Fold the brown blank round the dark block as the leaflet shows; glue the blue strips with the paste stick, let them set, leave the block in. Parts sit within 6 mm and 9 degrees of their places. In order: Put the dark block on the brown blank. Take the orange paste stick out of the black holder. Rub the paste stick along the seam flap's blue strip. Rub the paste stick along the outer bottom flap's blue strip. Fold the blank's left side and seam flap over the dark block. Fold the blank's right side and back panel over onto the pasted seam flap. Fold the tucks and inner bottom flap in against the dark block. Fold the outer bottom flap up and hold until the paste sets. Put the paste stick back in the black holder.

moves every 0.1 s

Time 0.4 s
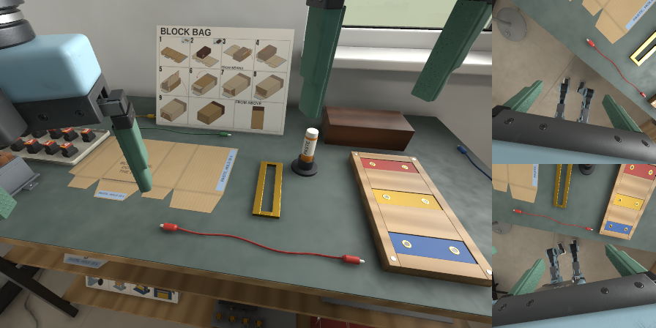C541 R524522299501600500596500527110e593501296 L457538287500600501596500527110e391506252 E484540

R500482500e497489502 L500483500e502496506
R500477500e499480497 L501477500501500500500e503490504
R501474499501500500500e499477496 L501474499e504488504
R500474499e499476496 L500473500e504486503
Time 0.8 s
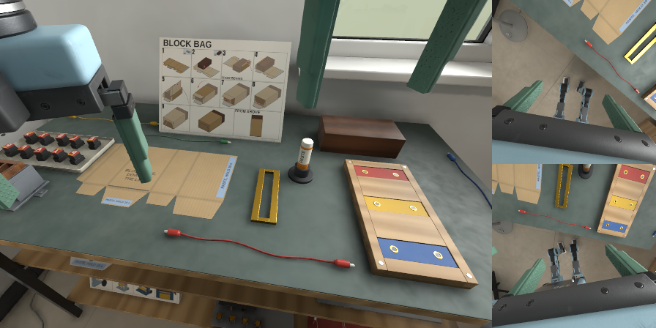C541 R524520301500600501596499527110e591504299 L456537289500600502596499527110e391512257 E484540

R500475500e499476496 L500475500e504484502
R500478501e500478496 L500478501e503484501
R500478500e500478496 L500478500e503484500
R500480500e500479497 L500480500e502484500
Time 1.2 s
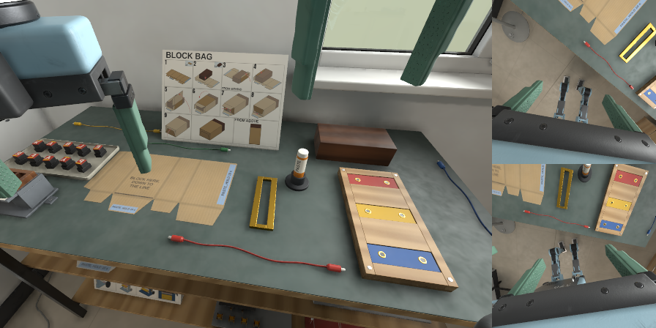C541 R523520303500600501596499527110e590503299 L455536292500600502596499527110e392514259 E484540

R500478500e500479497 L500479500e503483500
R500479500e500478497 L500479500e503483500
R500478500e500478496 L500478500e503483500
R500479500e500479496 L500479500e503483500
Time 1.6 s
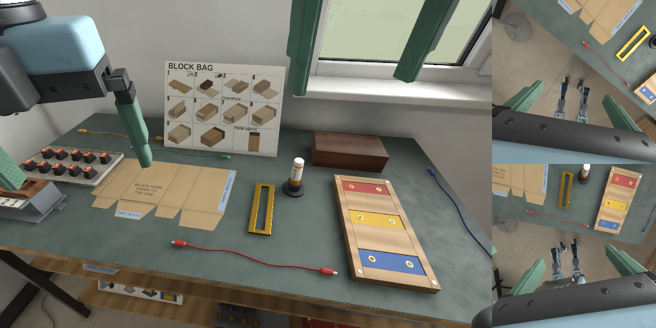C541 R523519306500600501596500527110e590503300 L455536294500600502596499527110e392516262 E484540

R500480500e500480497 L500480500e503484500
R500480500e500480497 L500480500e503483499
R500481500e500480497 L500481500e502484499
R500480500e500479497 L500480500e503484499
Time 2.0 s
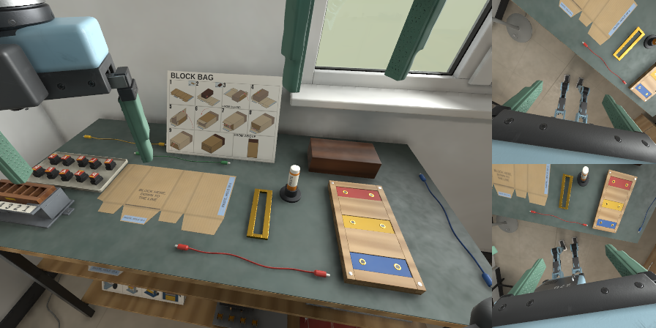C541 R522520309500600501596499527110e589504302 L454537297500600502596499527110e393518264 E484540

R499480500e500479497 L500479500e503484499
R499482500e500479497 L500482500e503484498
R500488501e502483497 L500489501e501488498
R500495502499500500500e501491499 Le501494499
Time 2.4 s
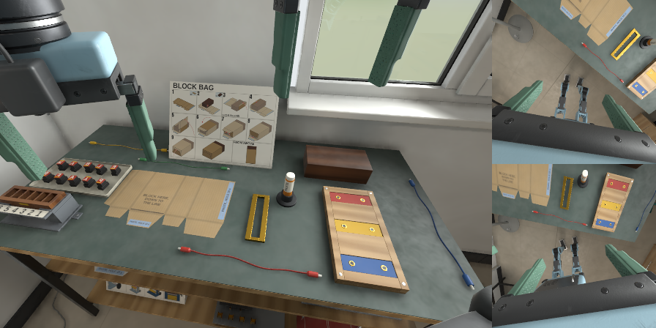C541 R520524313500600501596500527110e588505305 L453541302500600502596499527110e392522268 E484540

R500501502 L500501501499500500500
hold
hold
hold
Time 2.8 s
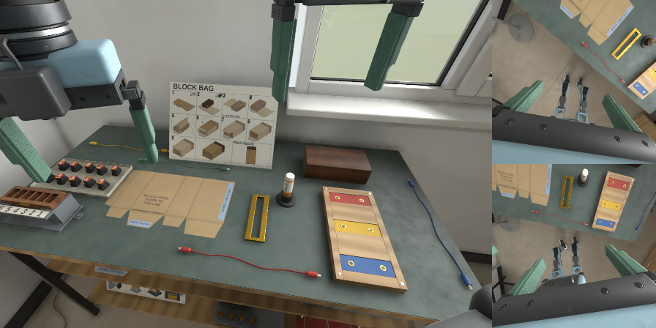C541 R520525314500600499596500527110e588506305 L452542302500600501596499527110e392523268 E484540

R500498499
E507504
E527514
E551527
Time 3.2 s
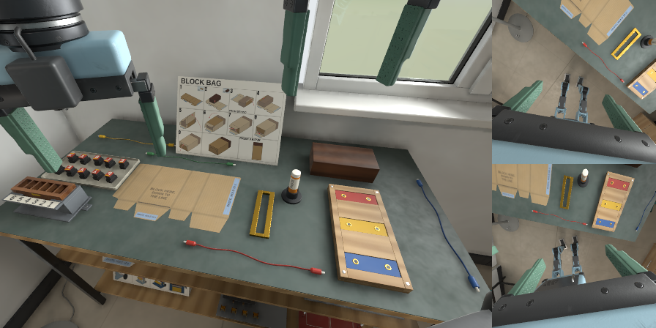C542 R525524313500600499598500521110e592505300 L457541305500600501598499522110e395522274 E487542

E563534
E553529
hold
hold
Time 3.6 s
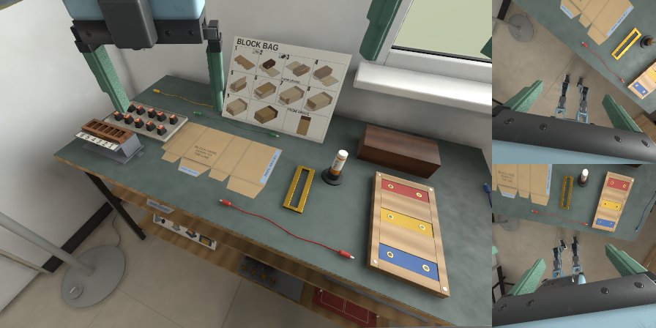C549 R541522306500600499600500501110e604503280 L473539313501600501600499501110e406520296 E499548

hold
hold
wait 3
B502498497
B506493489
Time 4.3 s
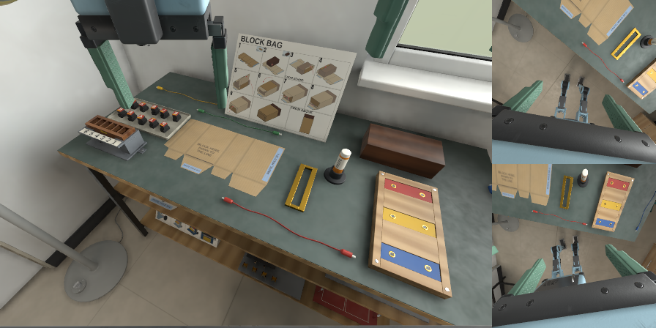C549 R542522306500600500600500500110e605503280 L474539313501600501600499500110e407520297 E500549

B511487479
B516480469
B521474459
B524470452
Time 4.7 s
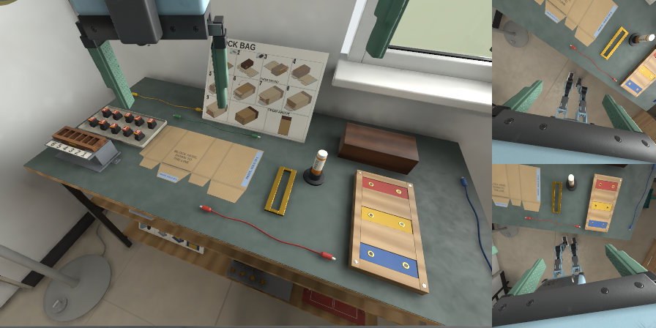C549 R542522306501600500600499500110e605503279 L474539313501600501600499500110e407520297 E500549

B526466447
B528464444
B529463442
B528464443
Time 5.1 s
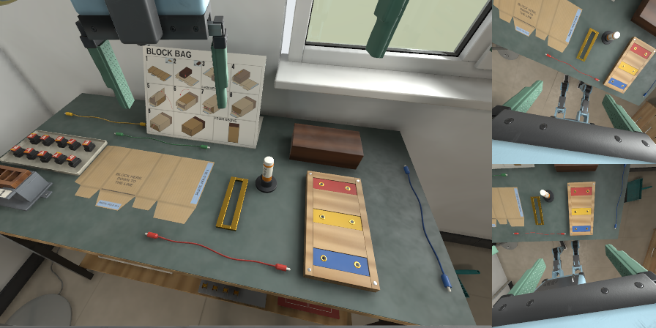C549 R542522306500600500600500500110e605503279 L474539313501600501600499500110e407520297 E500549

B526466446
B524470452
B521474458
B516480468
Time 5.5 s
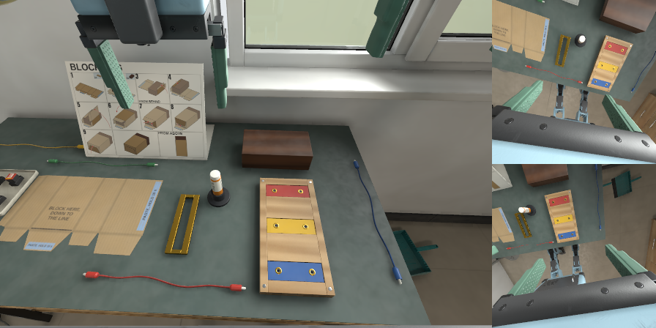C549 R542522306500600499600500500110e604503279 L473539313500600501600500500110e406520296 E500549

B512485477
B506493488
hold
hold
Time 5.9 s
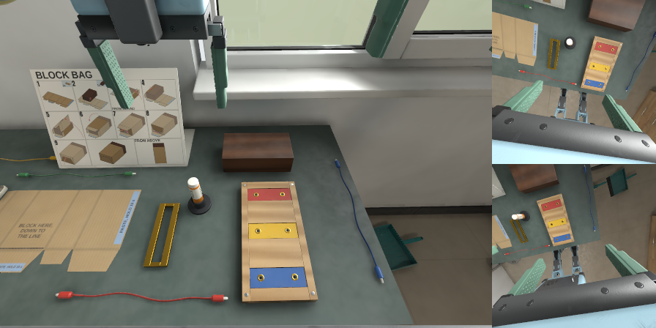C549 R542522306500600499600500500110e604503279 L473539313500600501600500500110e406520296 E500549

hold
hold
hold
hold
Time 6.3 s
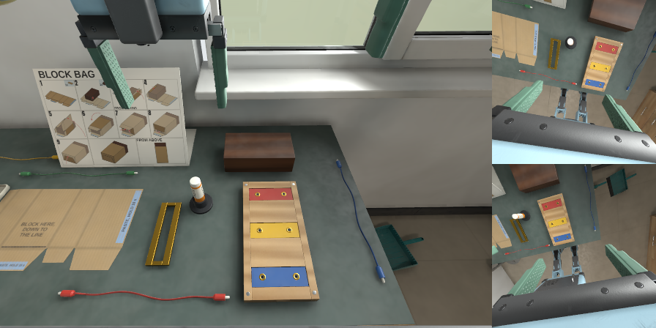C549 R542522306500600499600500500110e604503279 L473539313501600501600499500110e406520297 E500549

hold
hold
hold
hold
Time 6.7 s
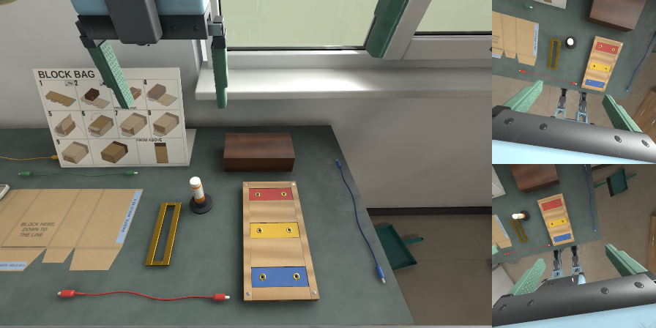C549 R542522306500600500600500500110e605503279 L474539313501600501600499500110e407520297 E500549

L491507501e489499496
L481514501e477499491
L469522502e465498484
Re501498498 L463527503e459495477
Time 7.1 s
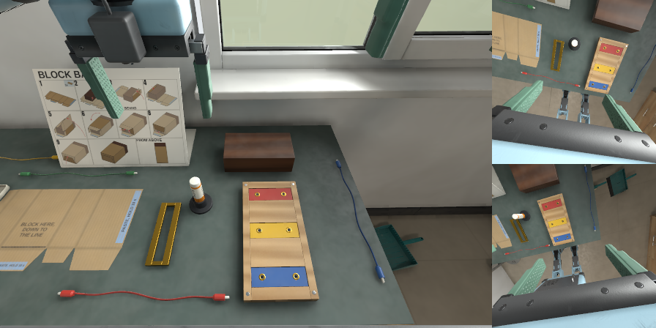C549 R542522306500600500600500500110e605503279 L466545314500600501600500500110e398520293 E500549

L458532503e458495473
L457533503e460507475
L457531503
L457533503499500500500
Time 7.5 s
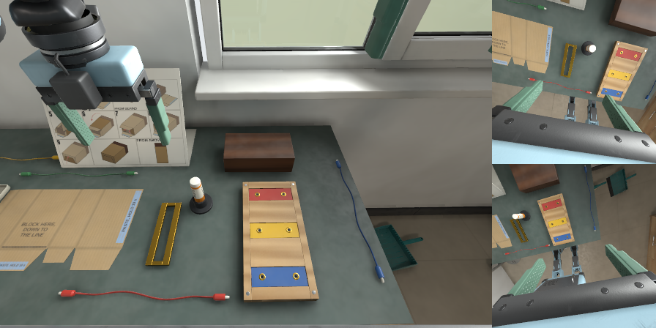C549 R542522306500600500600500500110e605502279 L448559315501600501600499500110e380523282 E500549

L457533503
L458532503
L457533503
L457532504
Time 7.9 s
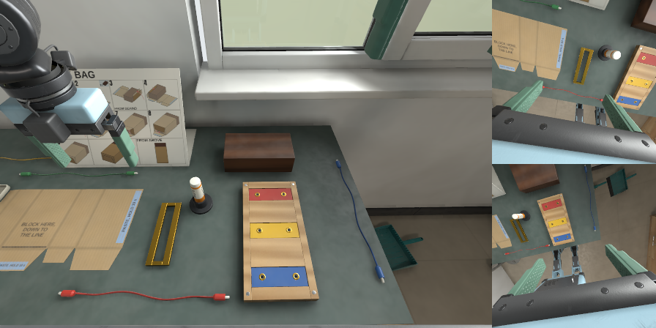C549 R542522306500600500600500500110e605502279 L430573317501600500600499500110e368532272 E500549

L457533504
L457532503e483512475
L457533503
L458532504
